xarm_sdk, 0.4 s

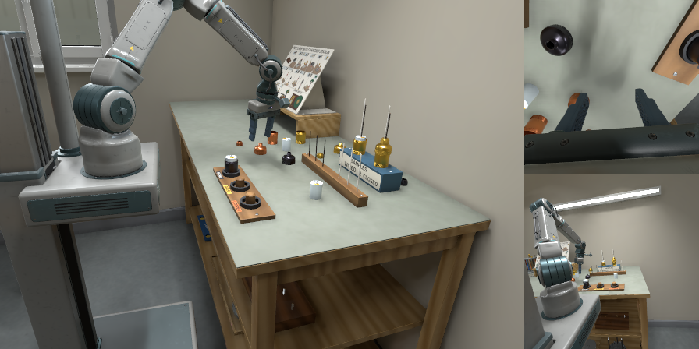R 505 153 104, -9 15 -98, -87 -49 1, 64. Base. Camera 215 -931 432, 25 89 -39, 97 -26 2
arm.set_servo_cartesian([504.6, 153.1, 103.6, 179.6, 10.3, -60.4])
arm.set_gripper_position(491)
base.move(0.0, 0.0, 0.0)

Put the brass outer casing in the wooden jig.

arm.set_servo_cartesian([598.0, 236.4, 105.7, 179.8, 19.0, -76.5])
